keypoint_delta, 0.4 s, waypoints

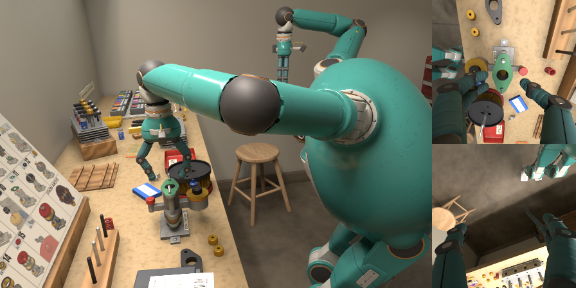R 257 293 1403, 0 100 0, -27 0 -96, 126, tips 0 -75 146, 12 74 147, -12 74 147. L -143 370 758, 0 100 0, -99 0 -14, 54, tips 0 36 145, 12 -35 146, -12 -34 146. Base. Camera 1374, -2 37 93, 100 6 0

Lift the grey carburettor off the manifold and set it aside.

R500500500 L501546501495499500504499501t500501500i500499500m500499500 B500500500
